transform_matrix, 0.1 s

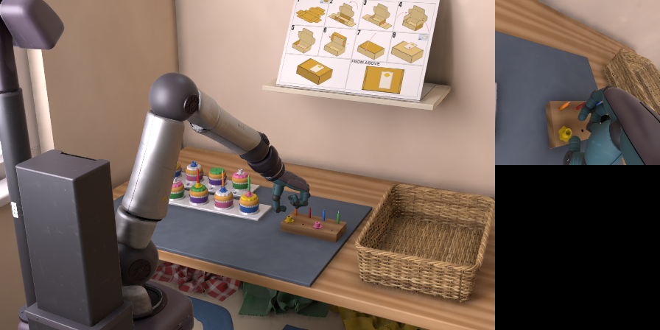R 554 -132 64, 0 0 -100, 82 -58 0, 14, tips 17 27 106, 17 67 108, 6 44 74, -10 40 66, -21 39 59. Camera -892 -821 830, 81 46 -37, 49 -87 -2
matrix: 0.576 0.817 -0.001 0.554 0.817 -0.576 0.001 -0.132 0.000 -0.001 -1.000 0.064; gripper: 0.014; thumb: 0.017 0.027 0.106; index: 0.017 0.067 0.108; middle: 0.006 0.044 0.074; ring: -0.010 0.040 0.066; little: -0.021 0.039 0.059

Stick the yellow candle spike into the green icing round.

matrix: 0.576 0.817 -0.001 0.555 0.817 -0.576 0.001 -0.131 0.000 -0.002 -1.000 0.052; gripper: 0.013
